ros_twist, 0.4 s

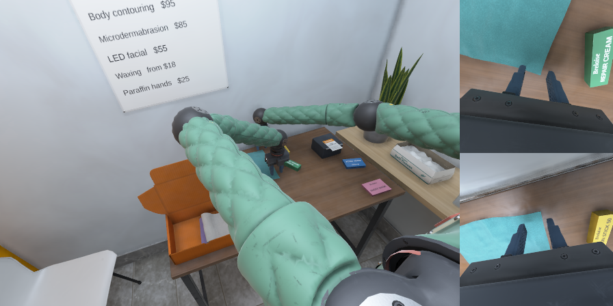R 1002 -117 42, 0 1 -100, -10 -99 -1, 39. L 787 -86 41, 0 1 -100, -10 -99 -1, 40. Base. Camera 100 354 856, 74 -22 -64, -38 -92 -12

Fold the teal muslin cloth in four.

right_twist: {linear: {x: 0.001, y: 0.001, z: -0.036}, angular: {x: 0.01, y: 0.01, z: 0.01}}
right_gripper: {position: 0.039}
left_twist: {linear: {x: 0.009, y: 0.000, z: -0.037}, angular: {x: 0.00, y: 0.00, z: 0.00}}
left_gripper: {position: 0.040}
cmd_vel: {linear: {x: 0.000, y: 0.000}, angular: {z: 0.000}}
